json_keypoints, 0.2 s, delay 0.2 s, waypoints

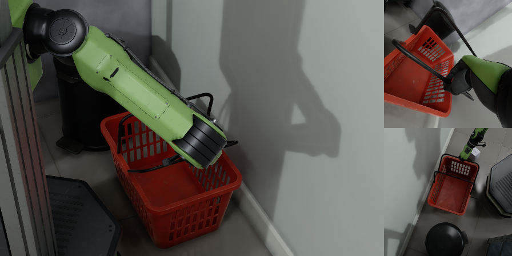R 295 -411 351, 21 -23 -95, 89 44 9, 0, tips 14 43 123, 20 51 125, 6 45 63, -10 43 56. Camera -992 -575 1603, 75 10 -66, 16 -99 4
{"arm": {"points": [269.8, -383.4, 465.1, 285.7, -415.3, 350.1, 303.5, -406.5, 351.9], "thumb": [14.5, 42.9, 123.3], "index": [20.2, 51.2, 124.6], "middle": [6.5, 44.8, 62.9], "ring": [-10.1, 42.7, 55.9]}}

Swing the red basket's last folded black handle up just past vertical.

{"arm": {"points": [269.8, -381.3, 466.0, 286.3, -414.3, 351.4, 304.2, -405.6, 353.2], "thumb": [18.6, 69.2, 110.3], "index": [22.1, 25.7, 110.4], "middle": [6.5, 43.6, 64.2]}}
